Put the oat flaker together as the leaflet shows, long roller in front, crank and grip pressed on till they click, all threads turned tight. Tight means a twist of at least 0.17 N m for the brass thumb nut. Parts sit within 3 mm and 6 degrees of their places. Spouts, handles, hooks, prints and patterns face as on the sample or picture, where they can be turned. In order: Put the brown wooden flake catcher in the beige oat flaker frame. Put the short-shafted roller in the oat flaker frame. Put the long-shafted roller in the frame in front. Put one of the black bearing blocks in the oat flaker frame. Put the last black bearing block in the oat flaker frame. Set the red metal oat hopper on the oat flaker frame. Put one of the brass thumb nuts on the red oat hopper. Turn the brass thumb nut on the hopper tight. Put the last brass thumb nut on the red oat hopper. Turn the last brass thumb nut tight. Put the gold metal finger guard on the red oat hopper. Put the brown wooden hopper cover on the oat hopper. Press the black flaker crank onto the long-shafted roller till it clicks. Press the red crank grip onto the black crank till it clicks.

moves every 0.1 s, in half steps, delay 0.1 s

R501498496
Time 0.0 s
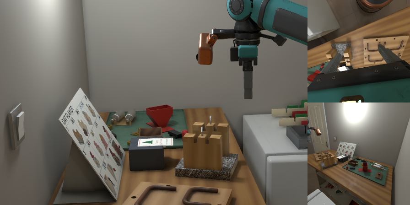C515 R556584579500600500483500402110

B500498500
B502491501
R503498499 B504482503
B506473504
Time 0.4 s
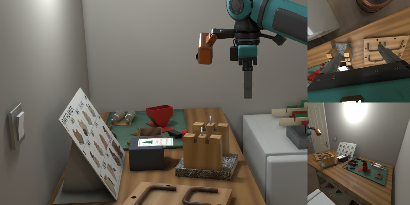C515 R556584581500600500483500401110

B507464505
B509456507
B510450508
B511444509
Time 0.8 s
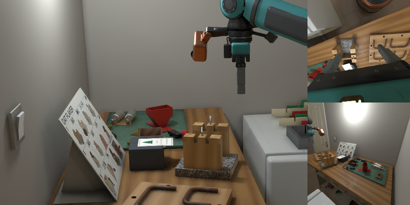C515 R553584598500600500485500401110

B512439509
B514435510
B514432510
B514430510
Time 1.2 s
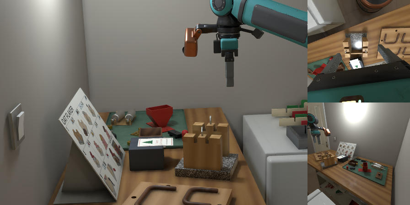C515 R548584623500600500488500401110

B514430510
B515432511
R501496496 B514434511
B513437510
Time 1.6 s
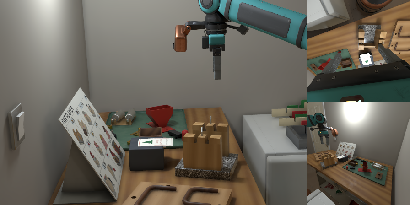C515 R543584649500600500491500400110

B512441508
B511446508
B510453507
B508460506
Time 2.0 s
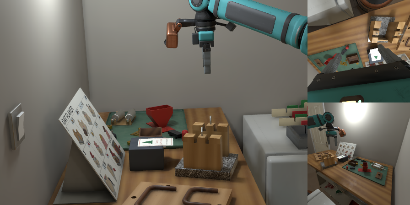C515 R538584670500600500493500400110

B506468505
B504477504
B503486502
hold
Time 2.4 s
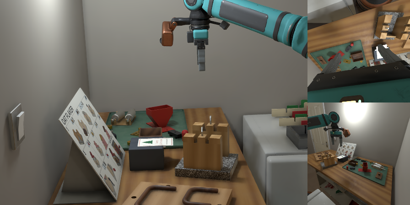C515 R535584680500600500494500400110

hold
hold
hold
hold
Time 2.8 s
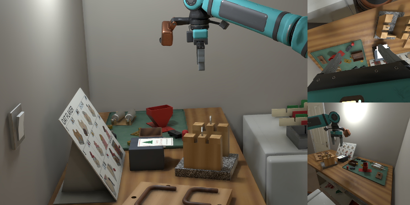C515 R535584679500600500495500400110

hold
hold
R477528514500500504500
R451558530501500509500
R428584545501498513500
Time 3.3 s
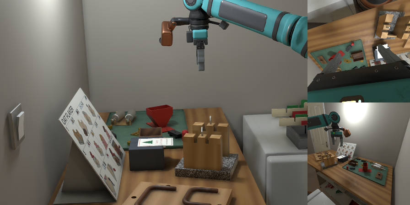C515 R534586681499600500495500400110

R420590550501498513500
R415586550500498515500
R412582549500500515460
R409582550500500515460
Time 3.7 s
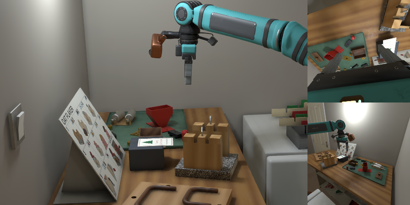C515 R521600689492600500495500400110

R410584548502498516460
R412588547502498516460
R417590546502498516460
R419594545500498515476
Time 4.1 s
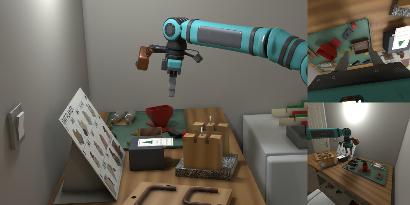C515 R506614697484599500496500400035

R421596546500498515500
R422596544502500516500
R425592541502500516500
R446566528
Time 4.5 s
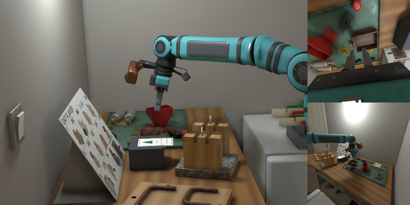C515 R493630705476597501497500400022

hold
hold
hold
hold
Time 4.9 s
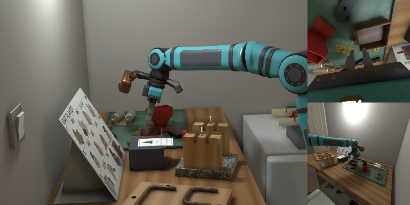C515 R488637708473596501497500400022

hold
hold
R503494497
hold
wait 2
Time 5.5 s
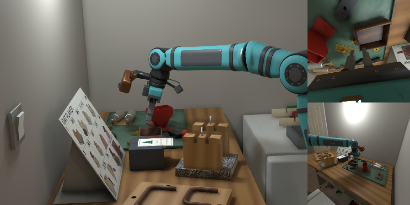C515 R488636708473596501497500400022

hold
R496516499
R489534500500498500500
R483550500
R483554500
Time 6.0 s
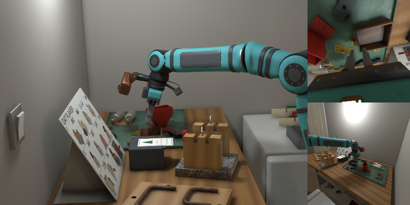C515 R486641708473596501498500400022

R488542497
R494526498
R499512497
hold
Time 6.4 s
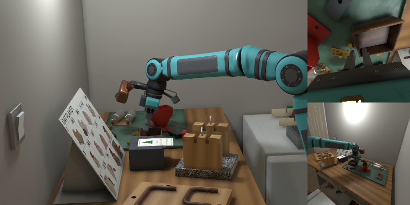C515 R485647708473596501498500400022

hold
hold
R501496498500500500478
hold
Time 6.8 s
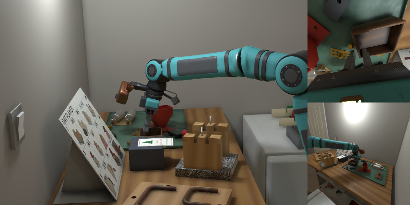C515 R485647708473596501498500400007

hold
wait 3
R503468499
R503438497
R512416487500508500500
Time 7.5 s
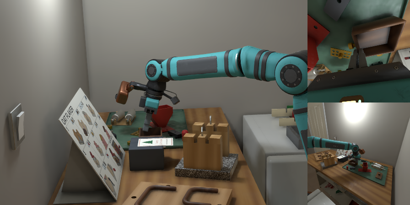C515 R484645708473596501498500400004

R522410477499516497500
R538416459497528497500
R551426447496538494500
R560432436496544494500
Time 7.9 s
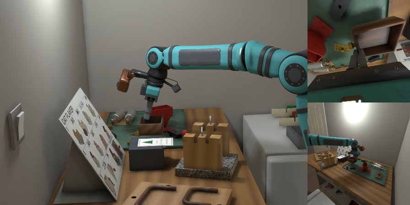C515 R488632704474597502488499401004

R564438431497548492500
R565442429497548492500
R566446427497550492500
R565450425496550494500
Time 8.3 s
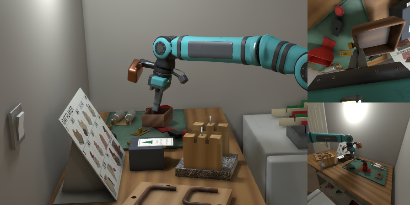C515 R498623694479598507463498407004

R565452423498550495500
R564456420498550495500
R565460418498550495500
R564464416500550496500
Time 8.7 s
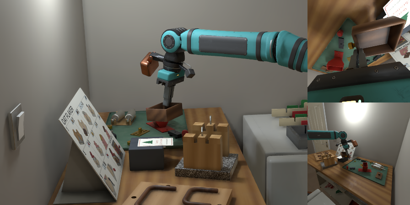C515 R507616682484598510438498421004

R564466416500550496500
R565466414501550496500
R565468414501550496500
R563470413501550496500
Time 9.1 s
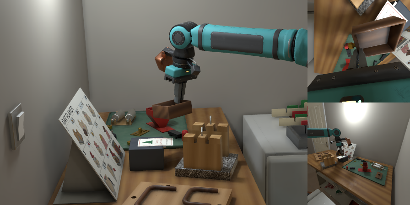C515 R517611668490598514419500442004

R563470411501550498500
R563470413503550499500
R565470412504550500500
R565470414504550500500
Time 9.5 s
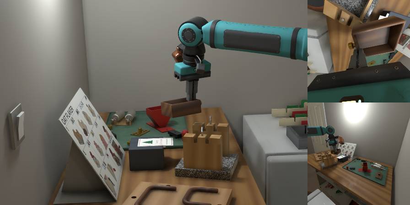C515 R527606654495598518406502466004

R565472414504548500500
R564478416504548500500
R564484420506550500500
R565496425506550500500
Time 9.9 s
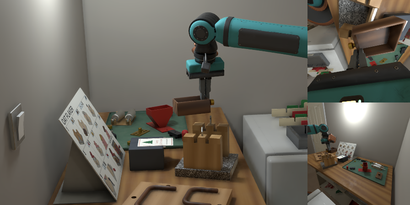C515 R537603641501598522400502493004

R566512432506550500500
R568534439508548501500
R564550448507546503500
R546552465506534502500
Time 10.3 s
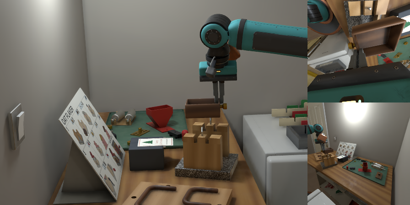C515 R547605630507597525402501521004

R525544482
R509528493
R503514499
hold
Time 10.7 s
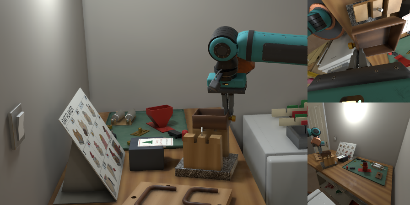C515 R551612626509596526405500532004

hold
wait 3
R500500500
R497502501
R497510501
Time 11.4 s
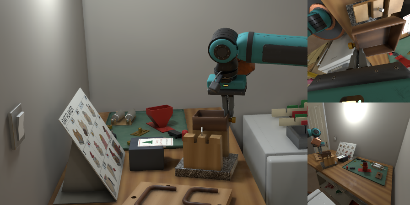C515 R551613627509596526405500532004

R497522501
R500546500
R500568500
R500584500
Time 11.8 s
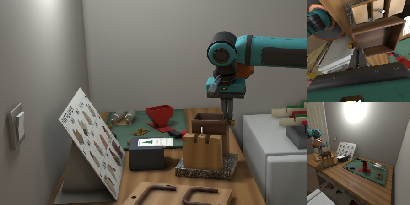C515 R550618627509596526405500532004

R500592500
R500594500
R500590500
R495570502
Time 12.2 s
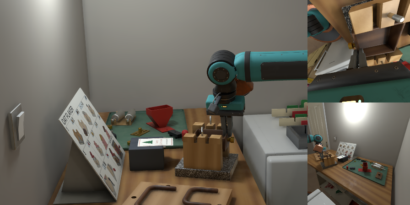C515 R550633627509596526405501532004

R490544504
R490522504
R492512503
hold
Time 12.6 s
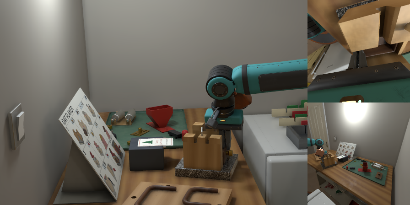C515 R548640628509596526405500532004

hold
hold
R500498500499500502500
hold
hold
R502498501500500500500
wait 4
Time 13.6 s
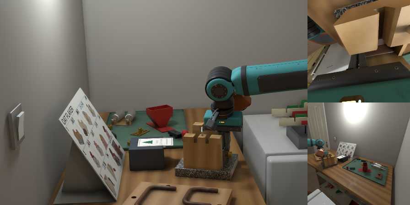C515 R548641628509596526405500532004

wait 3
R502498501500500500512
hold
hold
R503498499
hold
hold
R503492499
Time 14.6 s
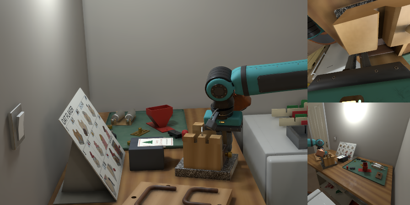C515 R548641628509596526405500532016

R500466500
R497436501
R495412502
R489400506501500503500
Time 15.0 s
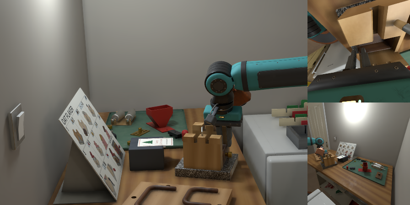C515 R548633628509596526405500532016

R479388515
R464378525501500503500
R451374536503500503500
R442378548502500505500
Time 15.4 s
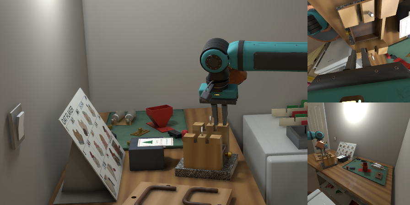C515 R543615631508596526405499532016

R434396568502500505500
R426420589502498505500
R419452606504498506500
R418478618504498506500
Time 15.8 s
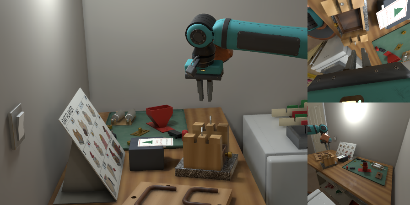C515 R531601643505596527405496532016

R419496623
R420506625504500506500
R419512627504500506500
R421514628504500506500
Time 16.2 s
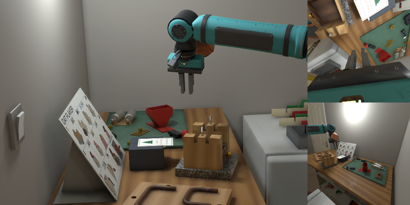C515 R518601663502596529405493531016

R421512628504498506500
R419512627504498506526
R420512625
R421512623504500506500
